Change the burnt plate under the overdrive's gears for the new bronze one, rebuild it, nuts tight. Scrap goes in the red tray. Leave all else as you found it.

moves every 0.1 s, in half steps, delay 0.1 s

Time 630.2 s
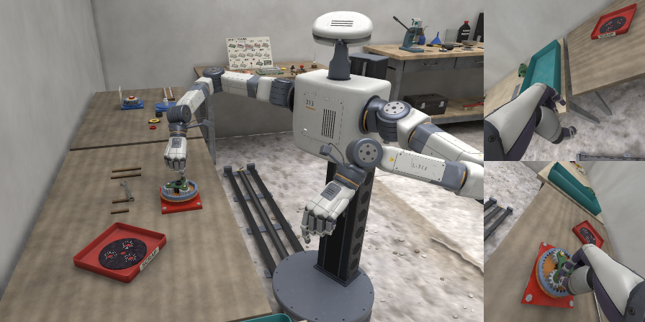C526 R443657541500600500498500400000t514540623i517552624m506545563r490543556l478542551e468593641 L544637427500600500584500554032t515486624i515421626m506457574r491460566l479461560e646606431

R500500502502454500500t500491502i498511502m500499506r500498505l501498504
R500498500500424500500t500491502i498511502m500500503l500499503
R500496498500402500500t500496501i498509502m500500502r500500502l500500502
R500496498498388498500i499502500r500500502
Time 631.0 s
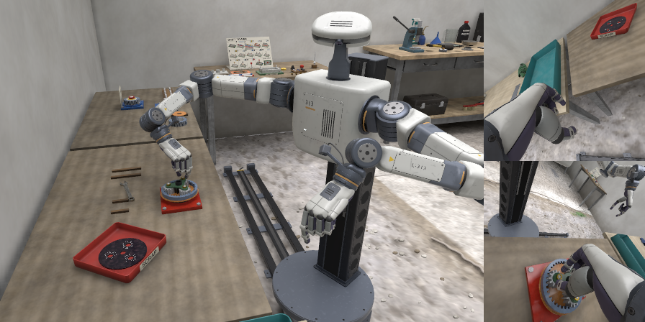C526 R444656542500600500592500460008t515531625i515563626m507543573r490541564l478540558e457592620 L544637427500600500584500554032t515486624i515421626m506457574r491460566l479461560e646606431

R500500500502378500500r500499501
R498500502502378502500r500499501l501500501
R500502502502378502500
R498500500502378502500e498470439
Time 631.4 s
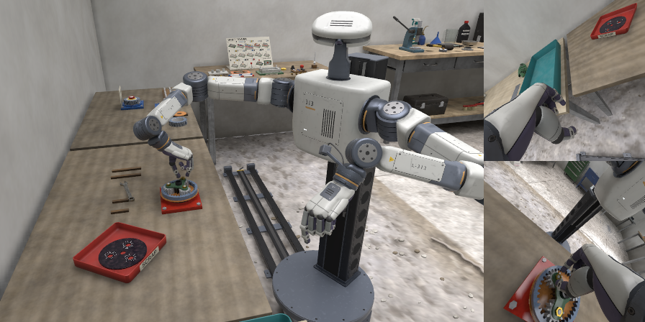C526 R444656542500600499592500540008t515531625i515563626m507544574r490540566l479540559e453590602 L544637427500600500584500554032t515486624i515421626m506457574r491460566l479461560e646606431

R500498500502378500500e502454443
R498498500502378502500
R500500502502378500500e504468487
R500500502500380500500
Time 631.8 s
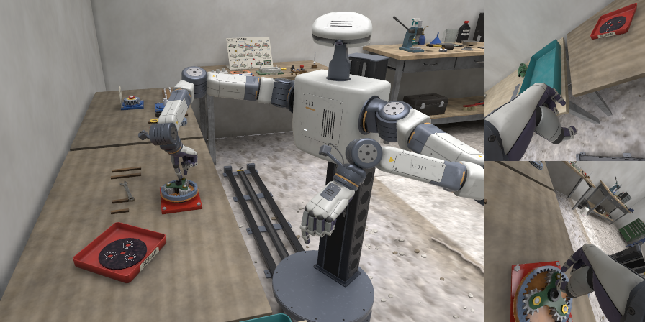C526 R444656542500600500531500595008t515531625i515563626m507544574r490540566l479539560e453584592 L544637427500600500584500554032t515486624i515421626m506457574r491460566l479461560e646606431

R500498500500380500500
R500500500500378500500
R500500500500380500500
R500500502500378500500
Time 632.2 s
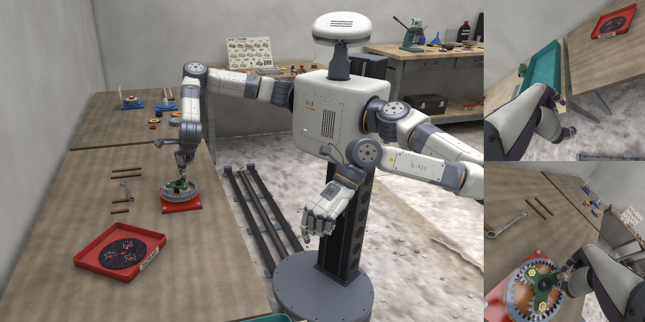C526 R444655542500600500451500587008t515531625i515563626m507544574r490540566l479539560e454580595 L544637427500600500584500554032t515486624i515421626m506457574r491460566l479461560e646606431

R500500502500380500500
R500500500500380500500
R500500500498380500500e528530620
R500500500498378500500
